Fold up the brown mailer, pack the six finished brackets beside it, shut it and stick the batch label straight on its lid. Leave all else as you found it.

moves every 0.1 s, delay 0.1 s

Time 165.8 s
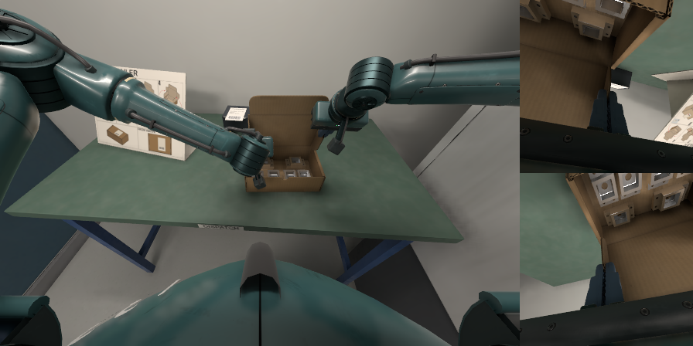C546 R544574352503577564400498507002e608517284 L492584354497545589400503495002e430518304 E500546

R501512488513500500500e507507496 L499511494515499500500
R501512489513500500500 L499511494514500501500
R501511490511499500500 L498510495512500501500
R501506494506499500500 L498506497507500501500
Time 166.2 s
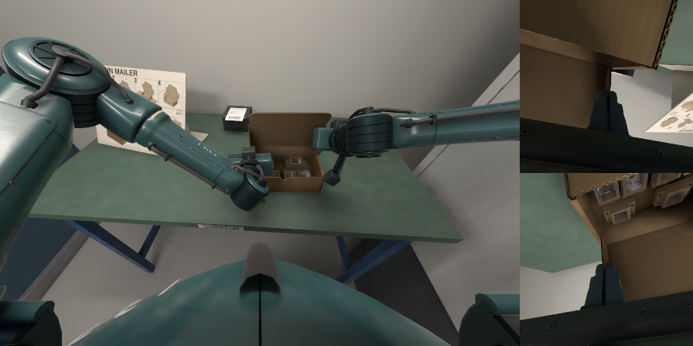C546 R544579347502560580400497505002e611522283 L492588351498524597400503497002e436525307 E500546

hold
hold
R500500500498501500522
hold
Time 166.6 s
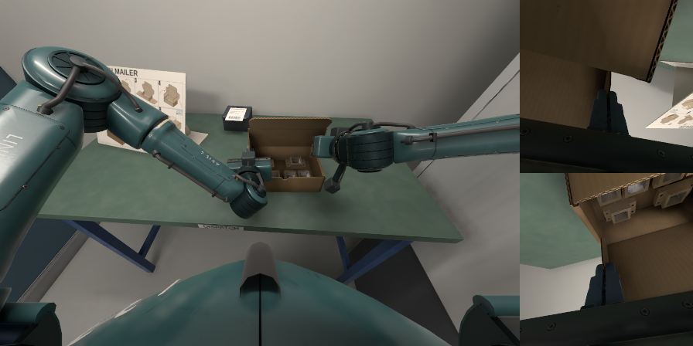C546 R544579346502559581400497505004e611523283 L492588351498523597400503497002e436526307 E500546

hold
hold
R500500500
hold
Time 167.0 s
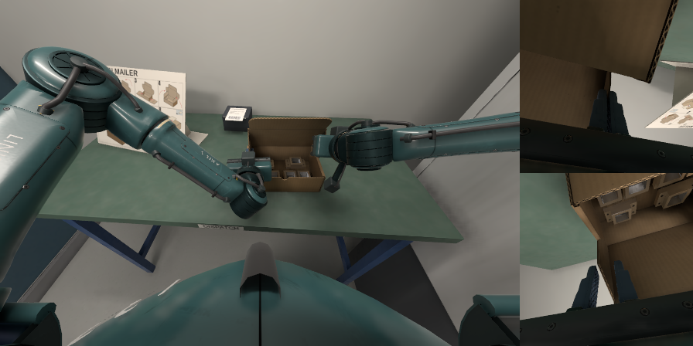C546 R544579346503560580400497505024e611522283 L492588351498522597400503497002e436526307 E500546

R500499498
R499490487
R498480476499499500500
R496472473495499500500e506481486
R495467475489500500500e500474487
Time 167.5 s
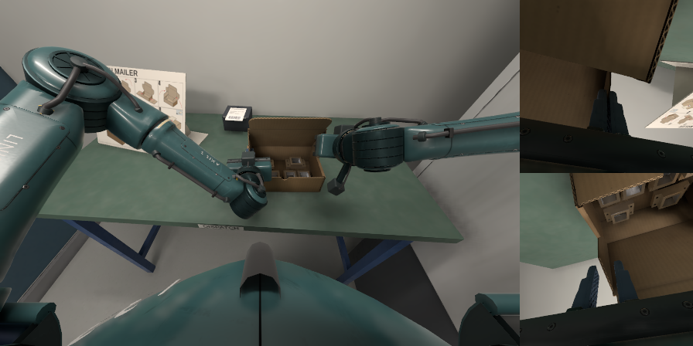C546 R544573339502561579400497505024e613518279 L492588351498522597400503497002e436526307 E500546

R491465482485499500500e495473490
R488466489482499499476
R483468498481499499500
R478470507481498500500
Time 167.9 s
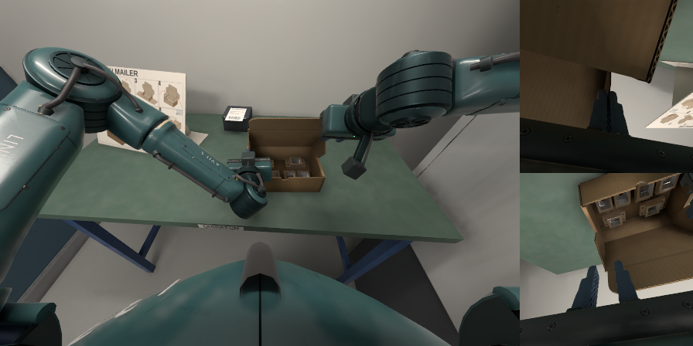C546 R540558333502578563400499504018e608507277 L492588351498522597400503497002e436526307 E500546

R475474514481498500500
R473479517481499500500
R473491521481499500500
R475502523482498500500e461500526
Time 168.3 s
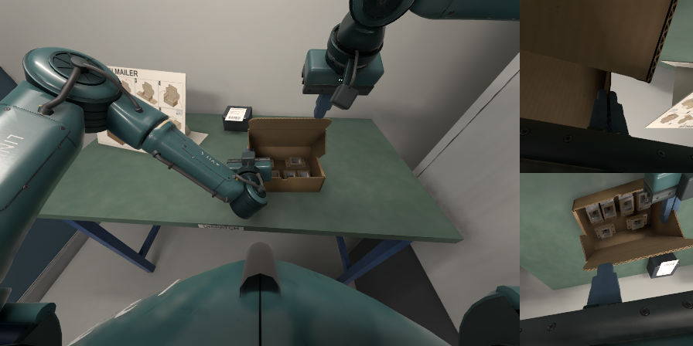C546 R529548339501593537400500502000e593502287 L492588351498522597400503497002e437526307 E500546

R482514516487499501500e473505519
R490522505494500500500
R496522494500500500500
R499519487504500500500
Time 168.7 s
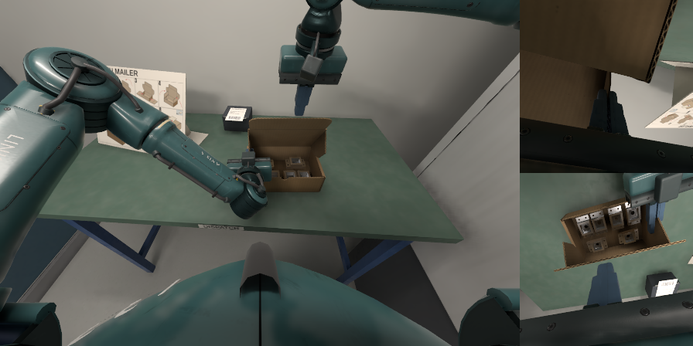C546 R522554343500598521400500501000e586504293 L492588351498522597400503497002e437526307 E500546

R500520486505500500500
R500522488505500500500
R501524493505500500500
R501525498505500500500
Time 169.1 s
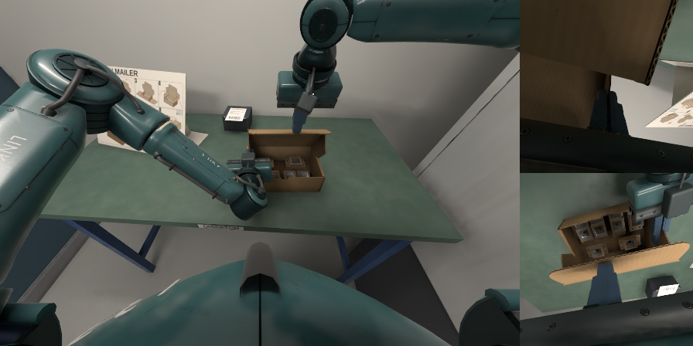C546 R522563338500596530400500500000e590506292 L492589351498521598400503497002e437527307 E500546

R501526503505501500500e502506502
R501524508505501500500e500506503
R501520514506500500500e498507505
R501517517507500500500
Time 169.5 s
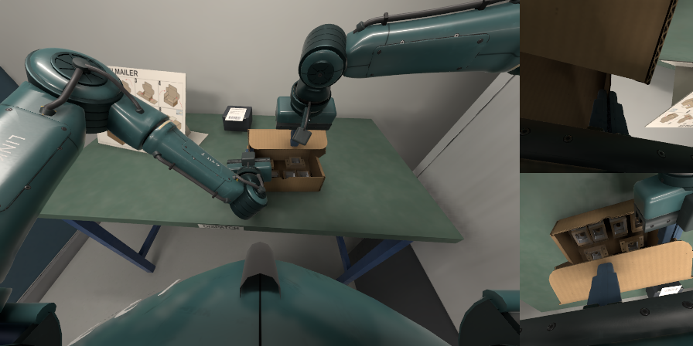C546 R522572340500593538400500501000e590509293 L492588351498522598400503497002e437526307 E500546

R501512512 L501501500
R501503504
R501491491496500503500
R500479483492499506500
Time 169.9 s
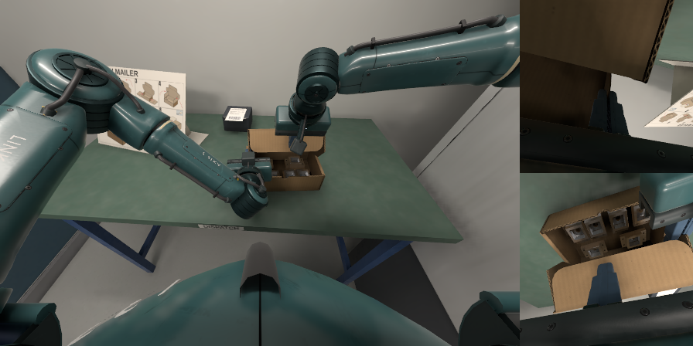C546 R522575343500591541400499501000e591510293 L492589351497522597400502496002e437526307 E500546

R499471494490498508500
R498469511490498508500
R497476526490499507500
R495487535490499507500e484506512
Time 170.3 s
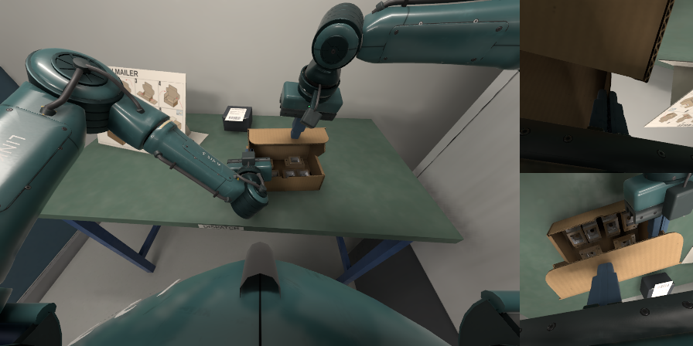C546 R521563343488595527401488499000e592510293 L492588351496522597400502496002e437526307 E500546

R494504536490499508500e481513516
R495518533491499508500
R496528525493499506500
R497531517495499504500
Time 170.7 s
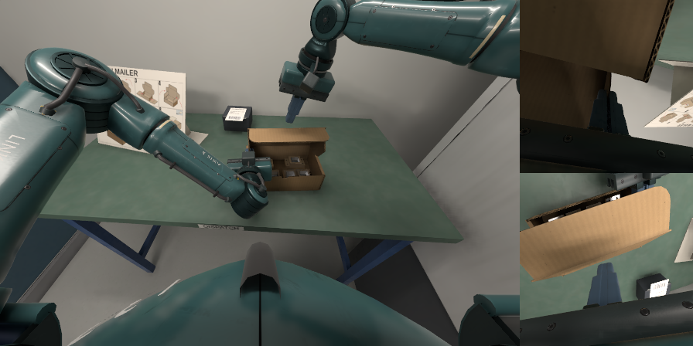C546 R519568359476596511403476500000e585518300 L492588351496522597400502496002e437526307 E500546

R498529508
R499523502500500501500
R500513499
R501506499
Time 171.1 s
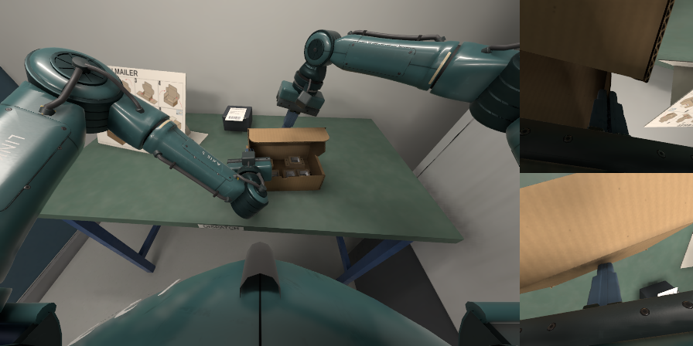C546 R518576361474596509404474500000e584524302 L492588351497522598400502496002e437526307 E500546

hold
hold
L500501500499500500522
hold
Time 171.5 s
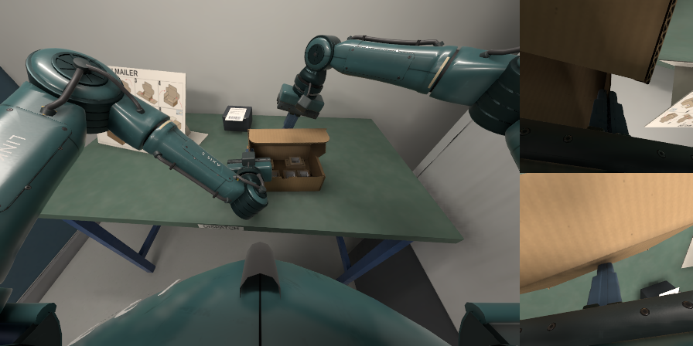C546 R518577361474596509404474500000e584524302 L492588351497522598400503497003e437526307 E500546

hold
hold
R500500499 L500499498
L500496486e504496499
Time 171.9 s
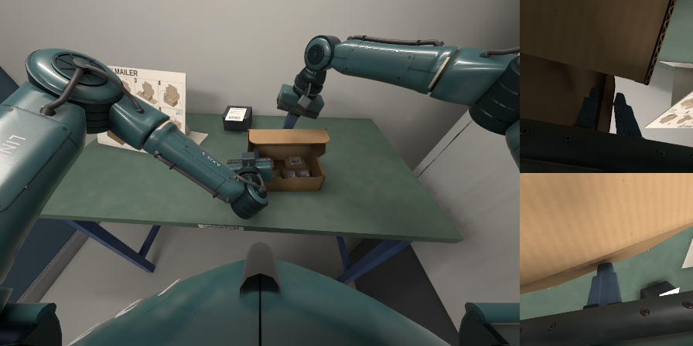C546 R518578361474596509403474500000e584524302 L492589351497523597400503497024e437526307 E500546

L501493472e506495499
Re499496500 L503490460498500500500e506496499
R500501499 L505489454495500500500e507496500
R500503497500498500500 L508488452490500500500e507495499
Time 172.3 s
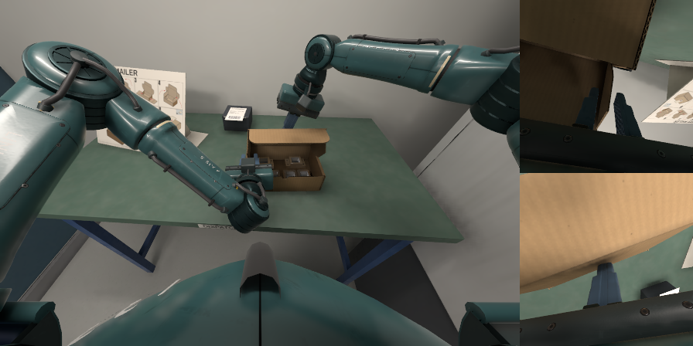C546 R518577361474596509403474500000e584523301 L493585337498525597400503497024e439524307 E500546

R501505494500497500500 L512486455485500500476e508491497
R501507492 L518479466483500501500e509474493
R501507491 L524472479483501501500e509460487
R501508491499500500500 L531472493483501500500e505467488
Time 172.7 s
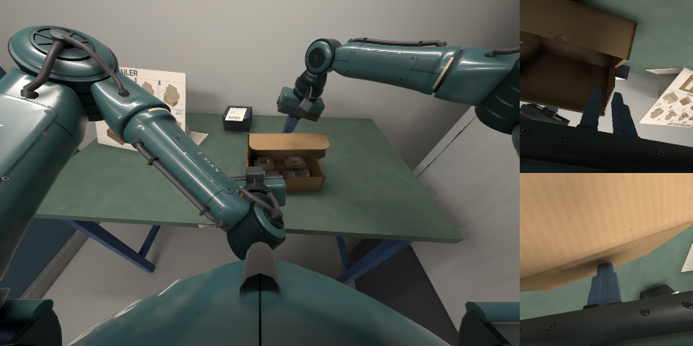C546 R518579358474596509404474498000e586524301 L499577320498545589400501497008e443514304 E500546

R501508492 L536476506482500500500e504484493
R500506495 L537486517483500500500e507498499
L535497522485501500500
L523508521491501500500
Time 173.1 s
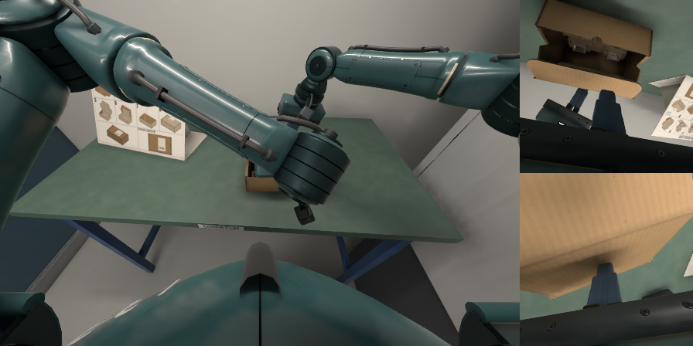C546 R518581356474596508404474498000e588524300 L514569324498566575400500497000e446511303 E500546

L511518517496501500500
R500503499 L503523510
L500525504
R501504498 L500526503
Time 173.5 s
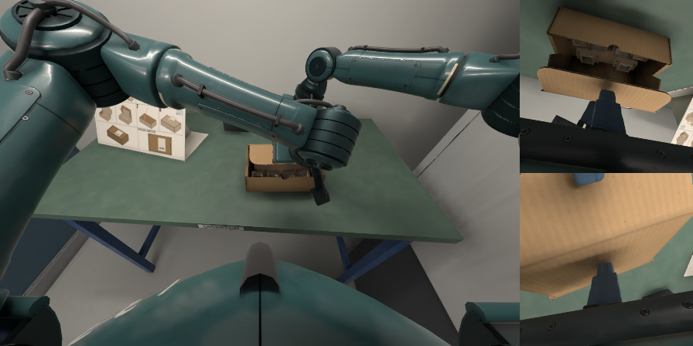C546 R518582355474596508403474498000e588524300 L519577330498571570400500498000e449517305 E500546

R501504497 L500526506e504511503
R501504498 L500523508
R500504498 L499521509
R500504497 L499518512
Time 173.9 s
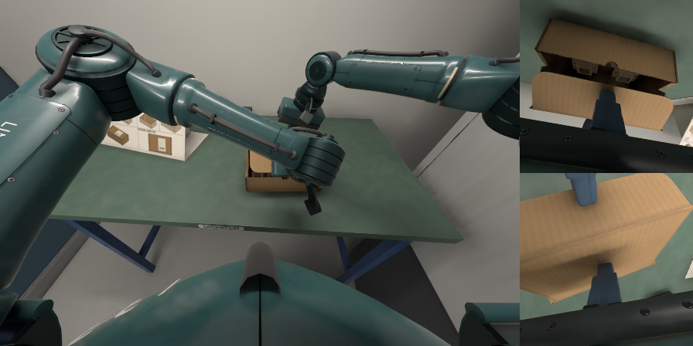C546 R519584354474596508403474498000e589525300 L519587332498571571400500498000e450522306 E500546

R500504497 L499516513
R500505497 L499510508
R500506496 L500505503
R500506496 L500503500
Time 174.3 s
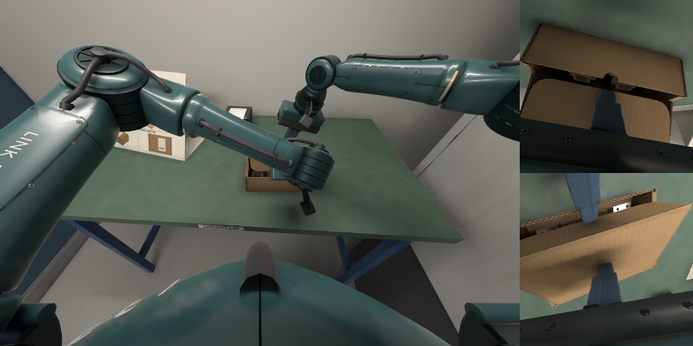C546 R519585353474596509404474498000e589526300 L519593335498571570400500498000e450526307 E500546

R500507496 L499503499
R500507496 L499504499
R500506497 L500504499
L500502500
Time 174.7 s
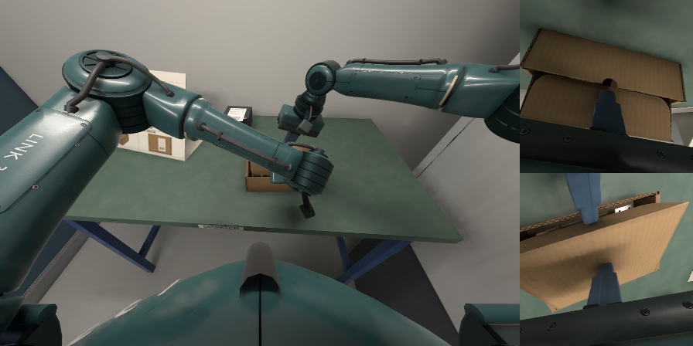C546 R519587352474596509404474498000e590526300 L519595334499571570400500498000e450527307 E500546

R500503498 L499500499
L498496490495500500500
L496491481488500500500e490491499
L487485481484500499500
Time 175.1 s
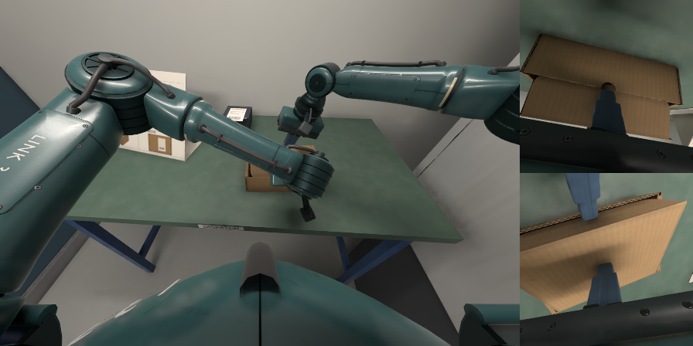C546 R519588352474596509404474498000e590527299 L518594331499575566400500498000e448525307 E500546

R500502499 L478481486483499499500
R500505498 L472478491482500500500
R500509496 L469477494482500500500
R500512496 L468477496482500499500
